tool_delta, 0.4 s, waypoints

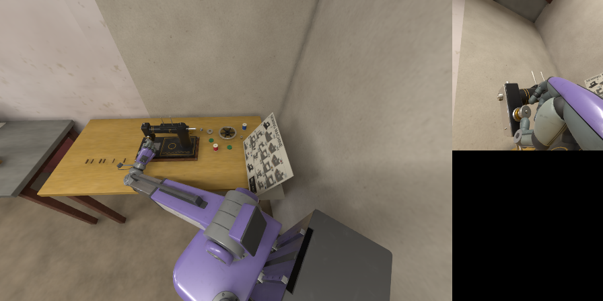R -460 722 627, -12 10 99, 70 -70 15, 13, tips 17 25 104, 17 71 105, 6 35 85, -9 31 77, -18 32 69. Base. Head -55 52. Camera 1669, 0 79 61, 100 0 0

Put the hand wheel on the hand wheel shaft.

R500500498500500500502t501498503i499503505m500500500r500500500l500501501 B500500500
